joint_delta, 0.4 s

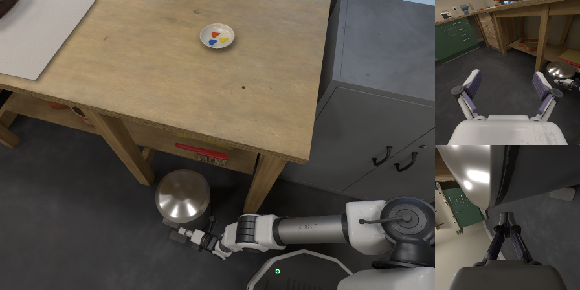R joints 53 -8 44 20 53 81, 614 -191 323, 86 -13 -50, -49 7 -87, 0. L joints 140 55 120 102 -41 -17, 579 323 849, 79 -59 -17, -61 -76 -22, 96. Torso joints 473. Camera 421 -56 1528, 12 -43 -89, -96 -27 0

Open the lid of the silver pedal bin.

R475507396512423469500 L499500500500499500500
